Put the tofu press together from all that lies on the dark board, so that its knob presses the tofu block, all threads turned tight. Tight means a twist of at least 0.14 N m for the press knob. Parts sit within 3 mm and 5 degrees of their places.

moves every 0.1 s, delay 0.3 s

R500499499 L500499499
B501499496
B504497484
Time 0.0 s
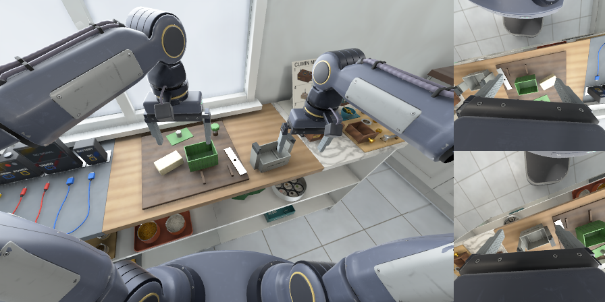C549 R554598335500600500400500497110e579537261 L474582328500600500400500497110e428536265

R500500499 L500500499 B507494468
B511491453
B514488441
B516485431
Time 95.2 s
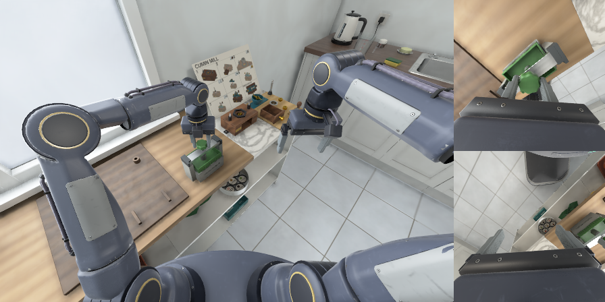C549 R554599335500600500400500498110e579537260 L476628366500600500599500489044e429555305

hold
hold
hold
hold
L499499499501477500500
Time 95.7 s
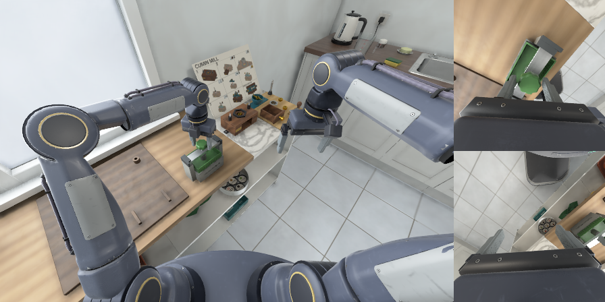C549 R554599335500600500400500498110e579537260 L477629366500600500595500468055e428556306

L499499499501454500500
L500499499500441500500
L500499498500441499500
L500499499500442500500
L500499499500441500500
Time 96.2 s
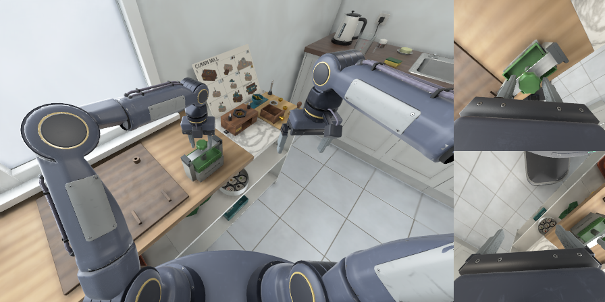C549 R554599335500600500400500498110e579537260 L476629366500600500598500519055e431554304

L500500499500441500500
L500499499500440500500
L500499499500442500500
L500499499500441500500
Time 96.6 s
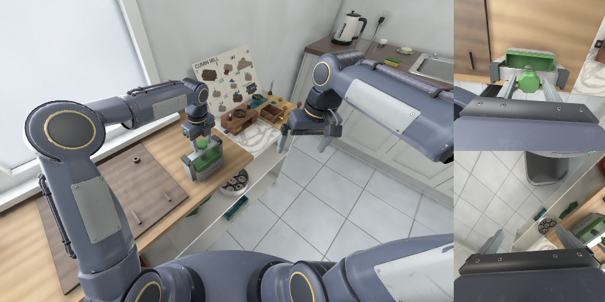C549 R554599335500600500400500498110e579537260 L477629366500600500560500580055e434552303

L499500498500441500500
L499499499500441500500
L500499499500441500500
L500499499500442500500
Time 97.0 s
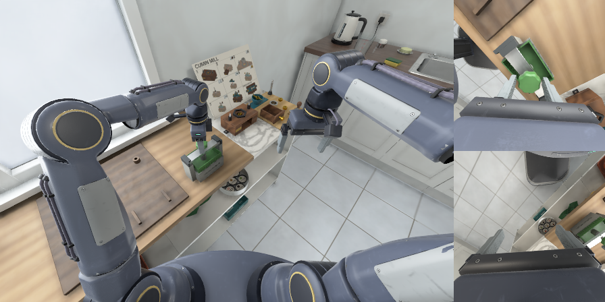C549 R554599335500600500400500498110e579537260 L477629366500600500481500598055e438549301

L500500499500442500500
L500499499500441500500
L500499499500441500500
L499499499500442500500
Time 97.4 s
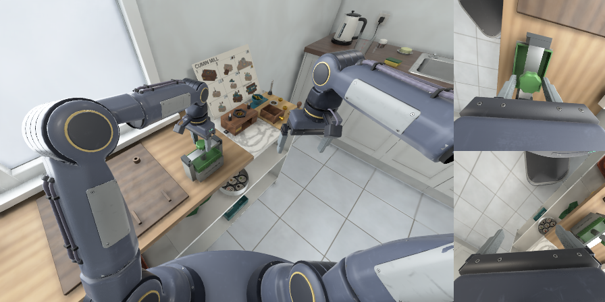C549 R554599335500600500400500498110e579537260 L476628366500600500414500551055e443547299

L499500498500441500500
L500500498500441500500
L500499499500440500500
L500499499500442500500
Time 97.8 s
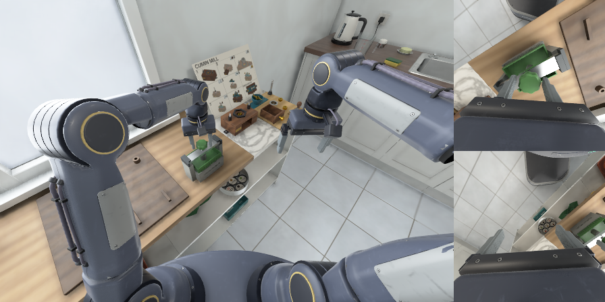C549 R554599335500600500400500498110e579537260 L477628366500600500404500471055e448545297

L500499499500441500500
L500500499500442500500
L499500499501441500500
L499499499501442500500
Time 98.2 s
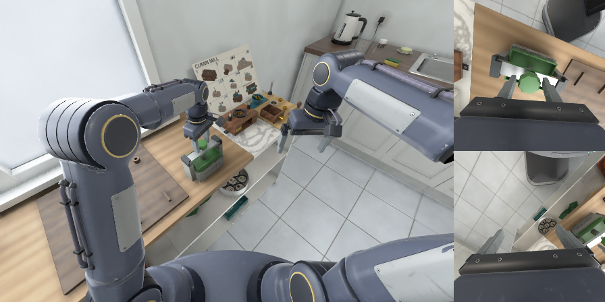C549 R554599335500600500400500498110e579537260 L477628366500600500458500409055e454544295

L500499499500441500500
L500499499500441500500
L500500499500442500500
L499500499500446500460
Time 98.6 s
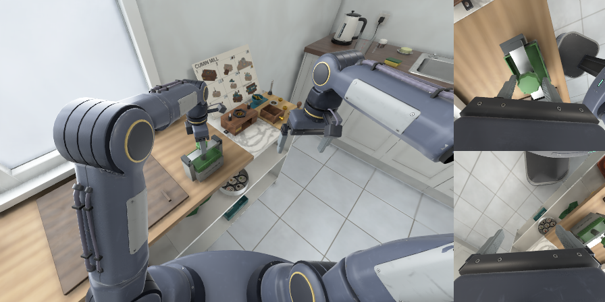C549 R554599335500600500400500498110e579537261 L477628366500600500549500413055e462544293

L499499499500465500460
L499499499500485500460
hold
L500500499500500500460
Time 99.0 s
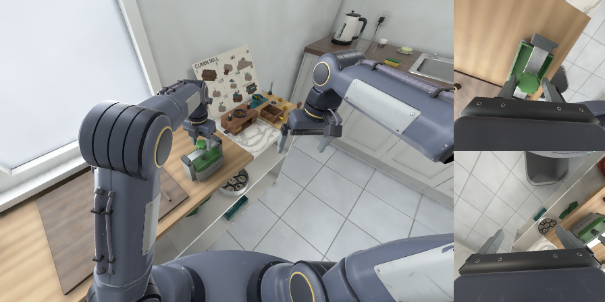C549 R554599335500600500400500498110e579537261 L476629366500600500593500463055e468545292

L500500499500501500490
L500500499500501500490
L499500499500500500490
hold
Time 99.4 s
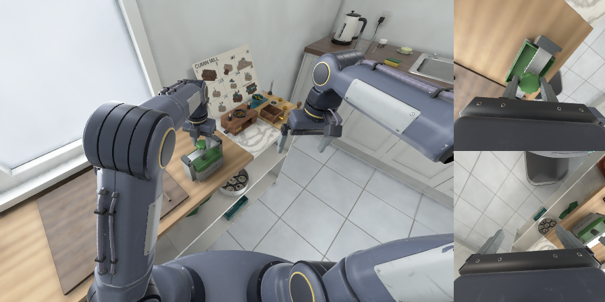C549 R554599335500600500400500498110e579537261 L477628366500600500595500468044e469545292

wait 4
L500501499500523500500
L500501499500547500500
L499502499500558500500
L499503499500560500500
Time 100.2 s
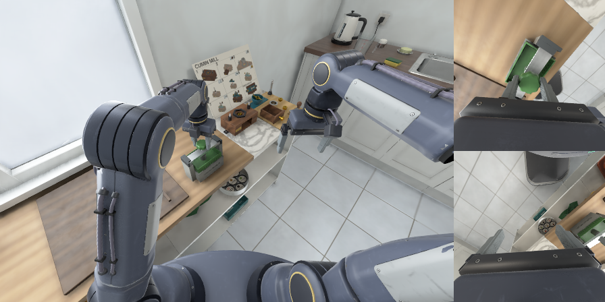C549 R554599335500600500400500498110e579537261 L476628366500600500591500458044e468545292

L499503499500559500500
L499504499500560500500
L499504499500559500500
L499505499500559500500
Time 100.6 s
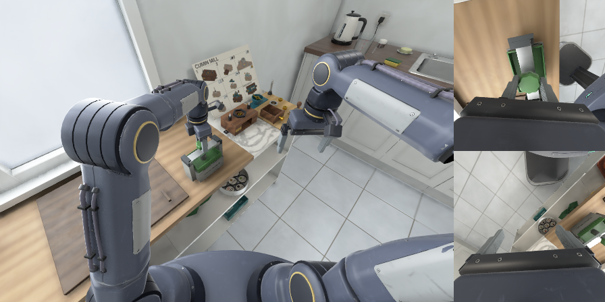C549 R554599335500600500400500498110e579537261 L477629366500600500531500405044e461544294

L499506499500560500500
L499506499500561500500
L499507499500559500500
L499507499500560500500
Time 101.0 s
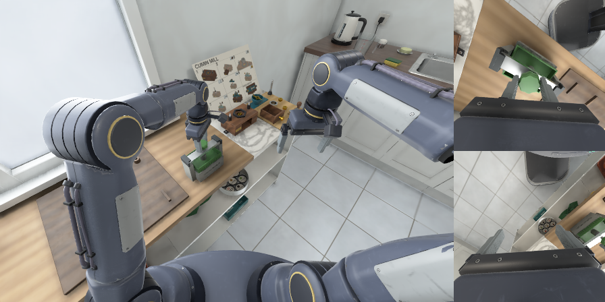C549 R554599335500600500400500498110e579537261 L477629366500600500459500409044e456544295

L499508499500561500500
L499508499500559500500
L499508499500560500500
L499508499500559500500
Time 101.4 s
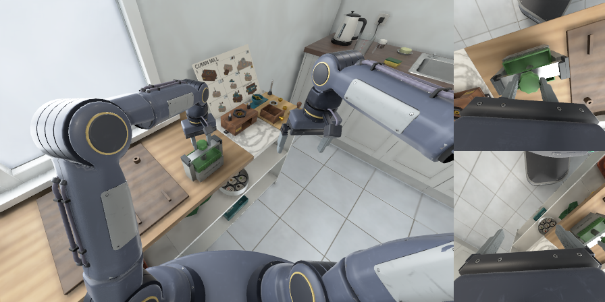C549 R554599335500600500400500498110e579537261 L477629366500600500405500469044e450545297

L499508499500559500500
L499508499500559500500
L499508499500559500500
L499508499500560500500
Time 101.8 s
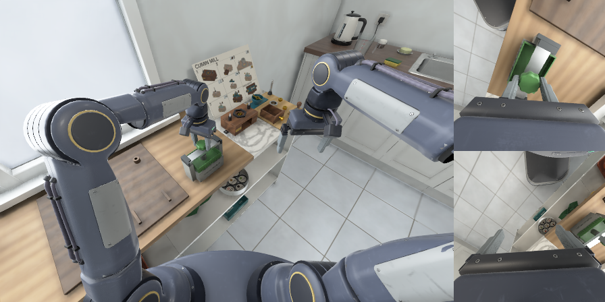C549 R554599335500600500400500498110e579537261 L477629366500600501414500550044e444547299

L499508499500559500500
L499508499500559500500
L499507499500559500500
L499507499500560500500
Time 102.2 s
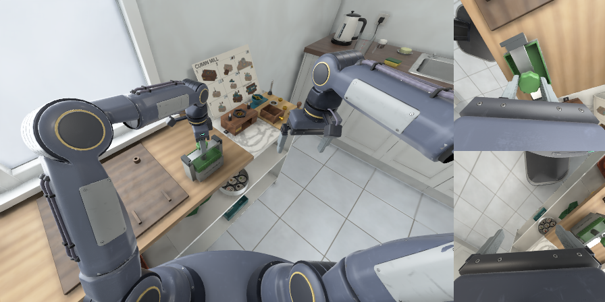C549 R554599335500600500400500498110e579537261 L477629366500600500479500598044e439549301

L499508499500561500500
L499507499500560500500
L499507499500560500500
L499507499500558500500
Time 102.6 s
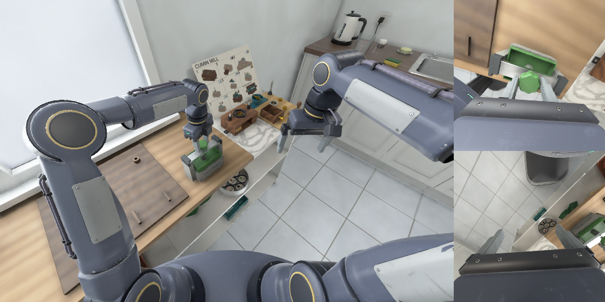C549 R554599335500600500400500498110e579537261 L477629366500600500567500574044e433552303

L499507499500551500500
L499507499500543500500
L499507499500533500500
L499507499500528500500
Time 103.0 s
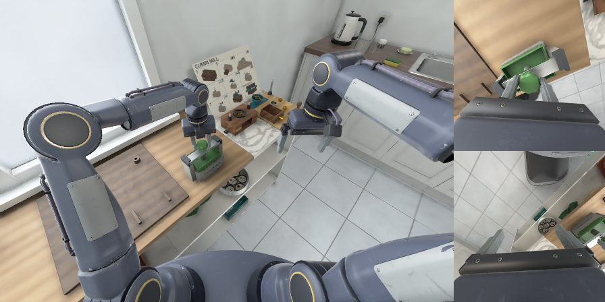C549 R554599335500600500400500498110e579537261 L477629366500600500599500511044e430554305

L499507499500522500500
L499507499500517500500
L499507499500510500500
hold
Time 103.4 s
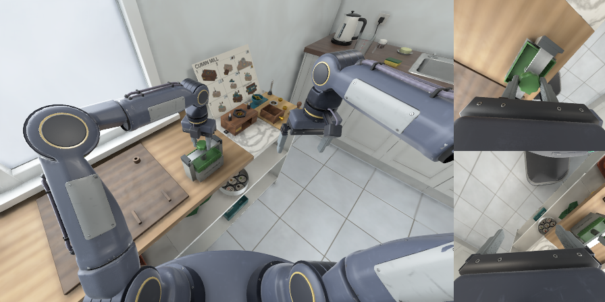C549 R554599335500600500400500498110e579537261 L477629366500600500594500465044e428557307

hold
hold
hold
L498503499
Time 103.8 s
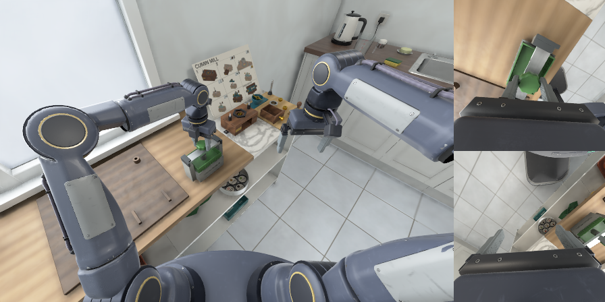C549 R554599335500600500400500498110e579537261 L477629366500600500591500458044e427557307

L498500500
L497500501
L496500502500501500521
hold
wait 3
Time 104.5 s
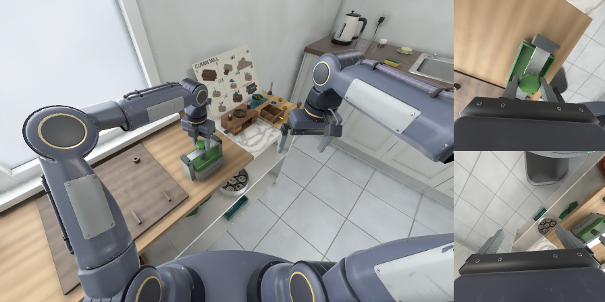C549 R554599335500600500400500498110e579537261 L476629367500600500590499457044e427557307

hold
L500498499
L500494499
L500487499501500500540
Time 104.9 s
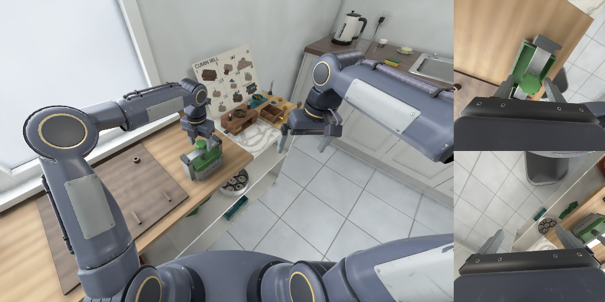C549 R554599335500600500400500498110e580537260 L476630367500600500590500457065e427557307

L500476498501500500540
L500467498500500500540
L500462499500500500538
L500463499
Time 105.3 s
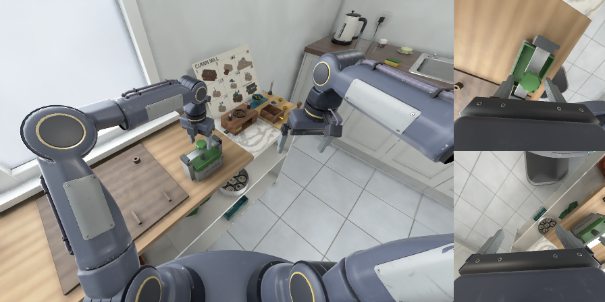C549 R554599335500600500400500498110e579537260 L476626367500600500590500457066e427557306

L500472499
L499482499
L500491499
hold
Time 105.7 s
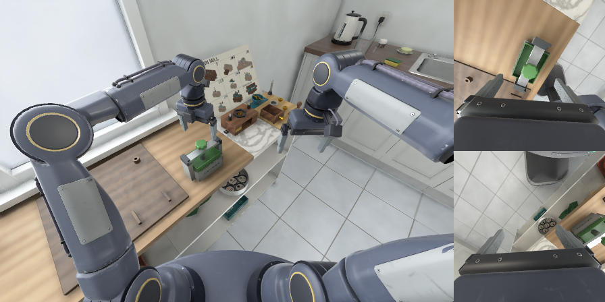C549 R554599335500600500400500498110e579537260 L476610367500600501590500457110e429553303

hold
hold
hold
hold
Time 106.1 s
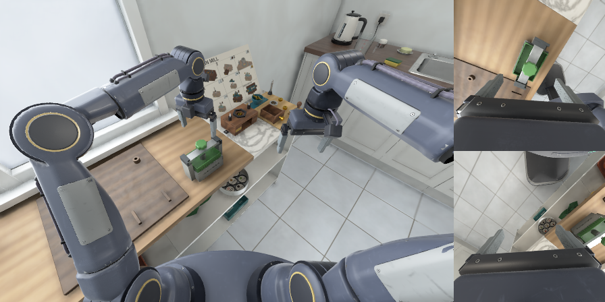C549 R554599335500600500400500498110e579537260 L476608367500600500590500457110e429553303

hold
hold
hold
hold
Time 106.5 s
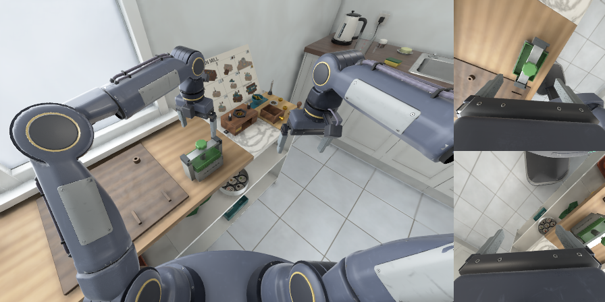C549 R554599335500600500400500498110e579537260 L476608367500600500590500457110e429553303

hold
hold
hold
hold
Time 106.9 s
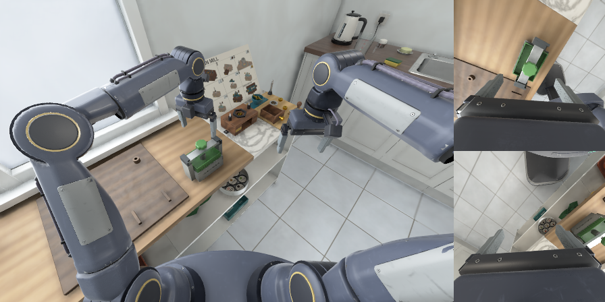C549 R554599335500600500400500498110e579537260 L476608367500600500590500457110e429553303

done
